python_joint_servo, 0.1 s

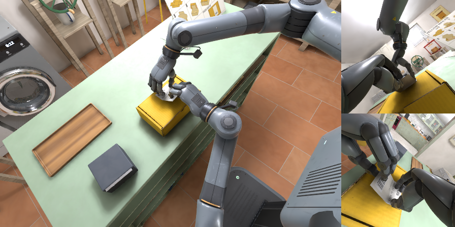R joints 75 45 -69 82 108 -58 -40, 622 -22 93, 0 0 -100, 9 100 0, 29, tips 17 23 123, 26 69 125, 6 69 124, -15 70 121. L joints 19 21 -57 110 -54 -67 76, 549 -18 126, 76 -1 -65, -65 2 -76, 5, tips 16 -36 124, 24 -58 124, 6 -58 124, -13 -55 120. Torso joints 647. Base. Camera 289 252 646, 38 -31 -87, -74 -67 -8
right.servo_j([1.314, 0.781, -1.204, 1.437, 1.889, -1.019, -0.690])
right.gripper.move(0.029)
right.move_thumb(0.017, 0.023, 0.123)
right.move_index(0.026, 0.069, 0.125)
right.move_middle(0.006, 0.069, 0.124)
right.move_ring(-0.015, 0.070, 0.121)
left.servo_j([0.336, 0.363, -0.999, 1.927, -0.944, -1.176, 1.332])
left.gripper.move(0.005)
left.move_thumb(0.016, -0.036, 0.124)
left.move_index(0.024, -0.058, 0.124)
left.move_middle(0.006, -0.058, 0.124)
left.move_ring(-0.013, -0.055, 0.120)
torso.move(0.647)
base.move(0.000, 0.000, 0.000)

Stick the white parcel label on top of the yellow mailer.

right.servo_j([1.306, 0.770, -1.212, 1.420, 1.888, -1.020, -0.699])
right.gripper.move(0.031)
right.move_thumb(0.017, 0.023, 0.124)
right.move_index(0.026, 0.071, 0.124)
right.move_middle(0.006, 0.072, 0.126)
left.servo_j([0.337, 0.363, -0.997, 1.925, -0.939, -1.175, 1.330])
left.gripper.move(0.035)
left.move_thumb(0.017, -0.016, 0.123)
left.move_index(0.025, -0.074, 0.125)
left.move_middle(0.006, -0.073, 0.124)
left.move_ring(-0.015, -0.073, 0.121)
